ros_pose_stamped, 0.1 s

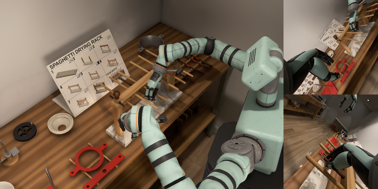R 491 22 246, -1 11 -99, 23 97 11, 7, tips 13 32 104, 19 52 106, 4 52 108. L 440 332 386, 0 0 -100, -87 50 0, 35, tips 12 -16 105, 18 -63 105, 4 -63 105. Base. Camera 115 905 1250, 30 -63 -72, -90 -44 1
right_pose: {position: {x: 0.4909, y: 0.0216, z: 0.2460}, orientation: {x: -0.115, y: -0.992, z: -0.056, w: 0.012}}
right_gripper: {position: 0.0070}
right_thumb: {thumb_x: 0.0127, thumb_y: 0.0324, thumb_z: 0.1045}
right_index: {index_x: 0.0187, index_y: 0.0524, index_z: 0.1060}
right_middle: {middle_x: 0.0040, middle_y: 0.0516, middle_z: 0.1077}
left_pose: {position: {x: 0.4400, y: 0.3316, z: 0.3859}, orientation: {x: 0.501, y: -0.865, z: 0.001, w: 0.002}}
left_gripper: {position: 0.0346}
left_thumb: {thumb_x: 0.0122, thumb_y: -0.0156, thumb_z: 0.1047}
left_index: {index_x: 0.0178, index_y: -0.0627, index_z: 0.1053}
left_middle: {middle_x: 0.0035, middle_y: -0.0629, middle_z: 0.1052}
base: {forward: 0.0000, left: 0.0000, turn_left: 0.000}

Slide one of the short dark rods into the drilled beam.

right_pose: {position: {x: 0.4909, y: 0.0217, z: 0.2461}, orientation: {x: -0.115, y: -0.992, z: -0.056, w: 0.012}}
right_gripper: {position: 0.0094}
right_thumb: {thumb_x: 0.0127, thumb_y: 0.0314, thumb_z: 0.1045}
right_index: {index_x: 0.0187, index_y: 0.0544, index_z: 0.1060}
right_middle: {middle_x: 0.0040, middle_y: 0.0536, middle_z: 0.1077}
left_pose: {position: {x: 0.4400, y: 0.3318, z: 0.3858}, orientation: {x: 0.501, y: -0.865, z: 0.001, w: 0.002}}
left_gripper: {position: 0.0344}
left_thumb: {thumb_x: 0.0124, thumb_y: -0.0148, thumb_z: 0.1044}
left_index: {index_x: 0.0183, index_y: -0.0634, index_z: 0.1057}
left_middle: {middle_x: 0.0029, middle_y: -0.0630, middle_z: 0.1058}
base: {forward: 0.0000, left: -0.0001, turn_left: 0.000}
